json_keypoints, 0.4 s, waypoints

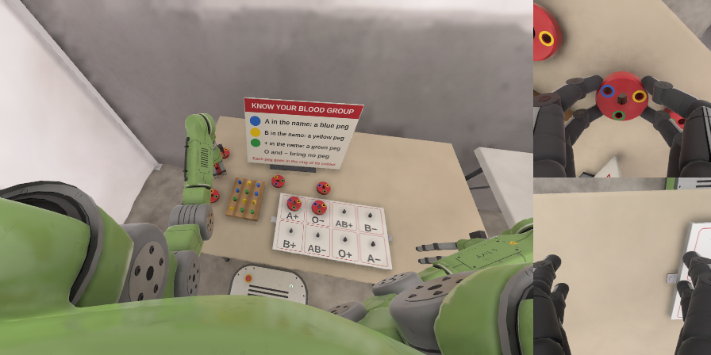R 271 -527 110, 0 0 -100, 1 100 0, 126, tips 18 -74 147, 18 74 147, -18 74 147, -18 -74 147. L 520 296 42, 0 0 -100, 82 57 0, 39, tips 19 27 145, 18 -28 146, -18 -28 146, -18 28 146. Base. Camera 98 11 761, 49 8 -87, 16 -99 0
{"right": {"points": [270.7, -526.8, 229.6, 270.2, -599.6, 109.4, 271.0, -453.5, 109.8], "thumb": [18.4, -73.8, 146.7], "index": [18.4, 73.7, 146.7], "middle": [-18.4, 73.7, 146.7], "ring": [-18.4, -73.7, 146.7]}, "left": {"points": [519.1, 295.7, 162.5, 543.8, 312.7, 42.6, 495.6, 278.9, 42.3], "thumb": [19.3, 27.0, 145.4], "index": [18.4, -27.8, 145.9], "middle": [-18.4, -27.9, 146.0], "ring": [-18.4, 27.7, 145.8]}, "base": [0.0, 0.0, 0.000]}

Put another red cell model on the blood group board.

{"right": {"points": [270.4, -527.1, 229.6, 270.0, -599.7, 109.3, 270.8, -453.6, 109.8]}, "left": {"points": [473.4, 222.0, 209.2, 495.4, 225.2, 89.2, 451.7, 218.5, 89.2], "thumb": [18.0, 2.1, 136.5], "index": [18.4, 9.1, 129.9], "middle": [-18.4, 9.0, 130.0], "ring": [-18.4, -9.3, 129.8]}}
